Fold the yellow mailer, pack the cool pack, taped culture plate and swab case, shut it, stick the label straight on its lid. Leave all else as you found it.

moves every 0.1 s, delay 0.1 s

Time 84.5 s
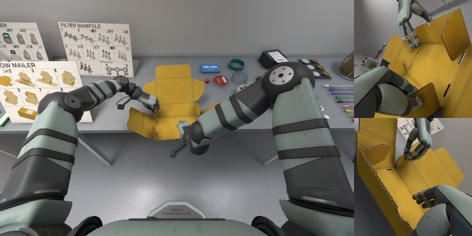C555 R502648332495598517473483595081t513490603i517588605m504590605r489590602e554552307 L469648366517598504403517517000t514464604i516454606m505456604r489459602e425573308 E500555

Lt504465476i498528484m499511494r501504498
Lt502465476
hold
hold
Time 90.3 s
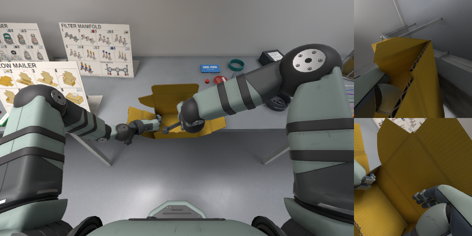C555 R501629343497598517487482598081t513490603i517588605m504590605r489590602e554541304 L471654356509551586401494514000t513464604i518454606m503456605r489459602e419565307 E500555

hold
hold
L501504501498500500500
L500504502495500500500
L500503502494500500500t498465477i497530481r502506497
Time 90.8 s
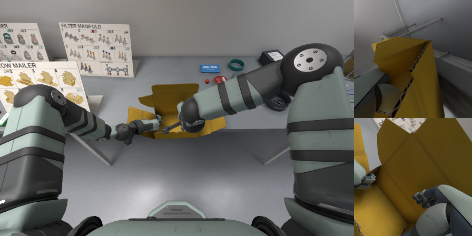C555 R502629343498598517487483598081t513490603i517588605m504590605r489590602e554541304 L471655356509552585401495514000t513464604i518454606m503456605r489459602e419565307 E500555

L500503502494500501500
hold
L501502500499501500500
hold
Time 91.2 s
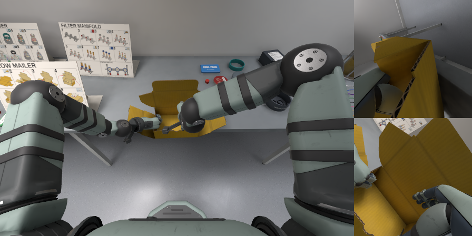C555 R501629342498598517487483598081t513490603i517588605m504590605r489590602e554541304 L471655357509558581401495514000t513464604i518454606m503456605r490459602e420562306 E500555

hold
R491492514
R482486529500501500500
R480484537
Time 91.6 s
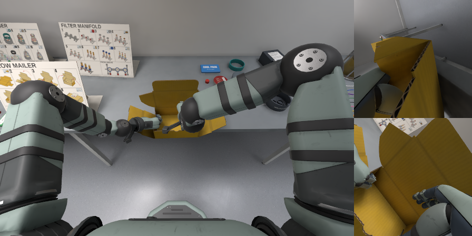C555 R500628344498598517488483598081t513490603i517588605m504590605r489590602e554541304 L471655357509559581401495515000t513464604i518454606m503456605r490459602e420562307 E500555

R484488534500501500500
R490493532e492509504
R494496530e494512505
R497498529m500502499
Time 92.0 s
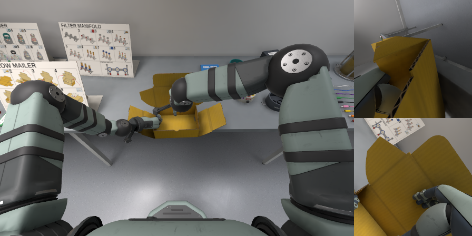C555 R493624359498599517489483598081t513490603i517588605m503588606r489590602e549542304 L471655357509558581401496514000t513464604i518455606m503456605r490459603e420562306 E500555

R499499524501499500500
R507499500501495500500m500503499
R515499472500490500500r500503499
R521498456500487501500m500503500
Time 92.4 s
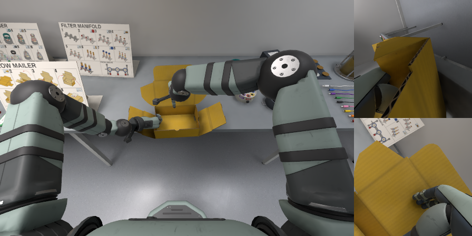C555 R493623367498598517486483597081t513490603i517588605m503588605r490589603e549544305 L471655357509558581401496514000t512465604i518455606m503456605r490459603e421562306 E500555

R521498455500487501500
R514499471500492500500m499500500
R505500489m500499500r500499500
R500500498
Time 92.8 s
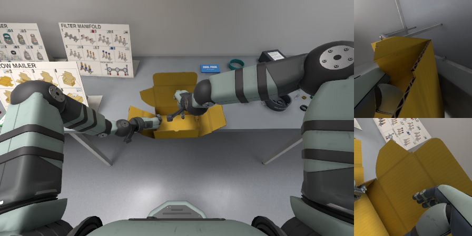C555 R500623352495598517471482594081t513490603i517588605m503591605r489591602e562539302 L471655357509558581401495515000t512465604i518455606m503456605r490459602e420562307 E500555

Rm500499500
hold
R513500495500496501500
R530501490501492501500e545505490
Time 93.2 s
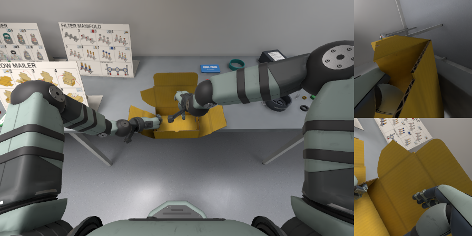C555 R500623351495598517470482594081t513490603i517588605m503590605r489590602e565539301 L471655357509559580401496515000t512465604i518455606m503456605r490459603e420562306 E500555

R543501487501489501500e560509483
R547502486501489501500
R545502486501489501500
R543502487501488501500
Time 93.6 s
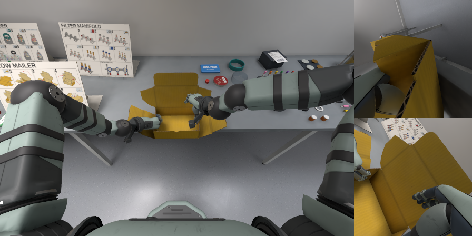C555 R515623347492598517459481589081t513490603i517588605m503590605r489590602e584541295 L471655357509559580401495515000t512465604i518455606m503456605r490459603e420562306 E500555

R543501487501488501500
R544501487501488501500
R544502487501489500500
R544502487501489500500e535522458
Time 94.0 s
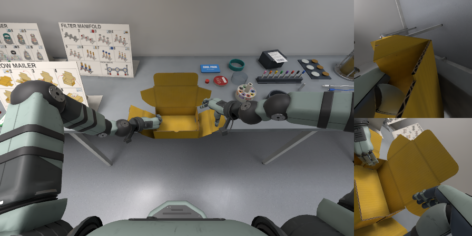C555 R533624342487598517445479581081t513490603i517588605m503590605r489590602e605547280 L471655357509559581401495515000t512465604i518455606m503456605r490459603e420562306 E500555

R543502487501488501500
R545502487501488501500
R544503488501489500500
R541505488501490500500
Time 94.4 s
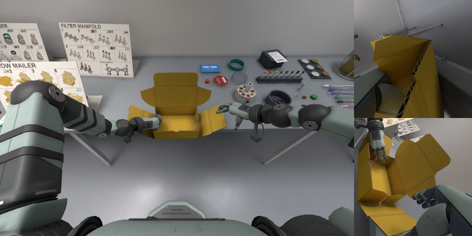C555 R551625337483597516433477570081t513490603i517588605m503590605r489590602e618557262 L471655357509559581401495515000t512465604i518455606m503456605r490459603e420562307 E500555

R537510488501491500500
R533516488501493501500
R529523489500495501500
R526528490501496500500
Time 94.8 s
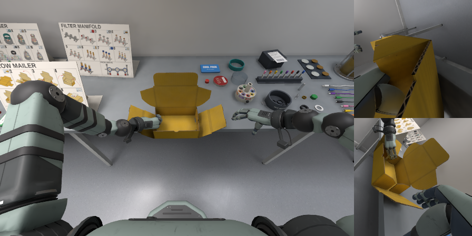C555 R567629332480597516424475560081t513490603i517588605m503590605r489590602e622565250 L471655357509559581401495515000t512465604i518455606m503456605r490459603e420562307 E500555

R522534491501498500500 Lt499465478m501507497
R519538491501499501500
R517540491
R517540491501500501500
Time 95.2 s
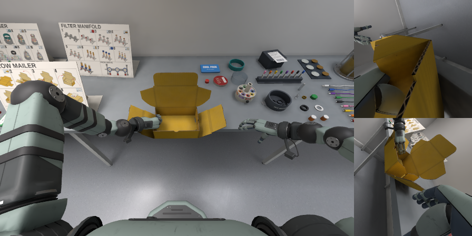C555 R577643328478596516422473557081t513490603i517588605m503590605r489590602e623569249 L471655357509559581401495515000t512465604i518455606m504456605r490459603e420562307 E500555

R511529493
R504512496
hold
hold
